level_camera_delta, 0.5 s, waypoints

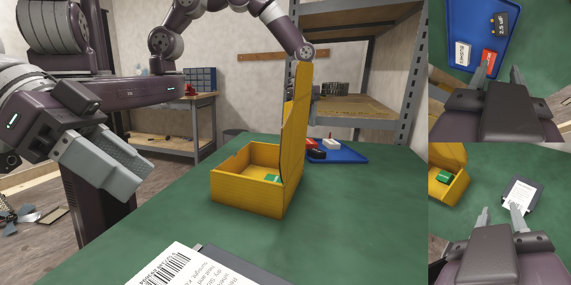R -95 110 233, 76 65 -5, 4 -12 -99, 44. L 298 171 751, 6 99 -10, -100 5 -5, 51. Base. Camera 1126, -1 29 96, 100 2 0

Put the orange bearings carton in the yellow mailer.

R500500500 L536507523500515498500
